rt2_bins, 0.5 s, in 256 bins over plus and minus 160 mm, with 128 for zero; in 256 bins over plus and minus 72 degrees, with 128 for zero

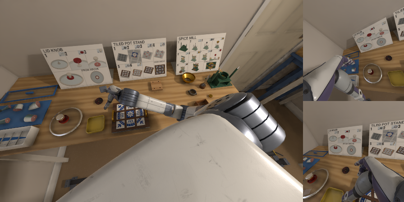R 521 -15 182, 32 64 -70, 90 -43 1, 70, tips 16 -12 123, 15 102 125, 6 44 74, -10 40 66, -22 39 60. L 521 275 447, 0 0 -100, -100 0 0, 96, tips 15 12 123, 21 -106 124, 4 -106 125, -13 -107 122, -28 -104 102. Base. Head -35 57. Camera 107 -40 661, 44 -31 -84, -57 -82 0

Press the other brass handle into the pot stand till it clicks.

0 134 126 139 128 128 128 70 128 128 128 128 128 128 128 128 128 128 128 128 128 128 128 128 128 128 128 128 128 0 128 128 128 128 128 128 128 128 128 128 128 128 128 128 128 128 128 128 128 128
